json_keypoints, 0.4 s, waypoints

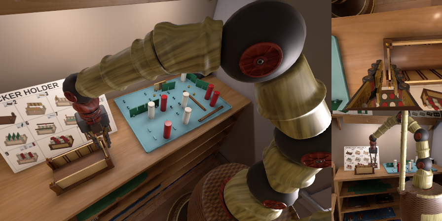R 458 405 904, 1 0 -100, -5 100 0, 18. Base. Camera 58 383 1458, 58 -38 -72, -49 -87 7
{"arm": {"points": [457.3, 404.7, 1023.5, 458.8, 385.9, 903.5, 457.0, 423.9, 903.5]}, "base": [0.0, 0.0, 0.000]}

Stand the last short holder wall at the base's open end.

{"arm": {"points": [495.3, 354.4, 1046.2, 488.2, 332.7, 926.2, 503.3, 376.2, 926.3]}}
